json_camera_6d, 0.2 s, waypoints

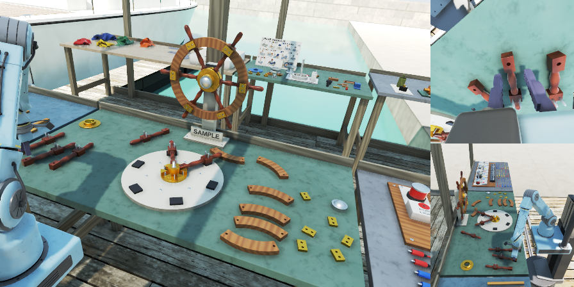R -697 31 1071, -8 88 47, -80 -34 50, 34. Base. Camera 651, 8 -87 -48
{"arm": {"position": [-0.697, 0.031, 1.071], "rotation": [-0.596, 0.339, -0.728, -0.799, -0.341, 0.496], "gripper": 0.034}, "base": [0.000, 0.000, 0.000]}

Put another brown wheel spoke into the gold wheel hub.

{"arm": {"position": [-0.697, 0.048, 1.080], "rotation": [-0.590, 0.341, -0.732, -0.803, -0.337, 0.491], "gripper": 0.034}, "base": [0.000, 0.000, 0.000]}
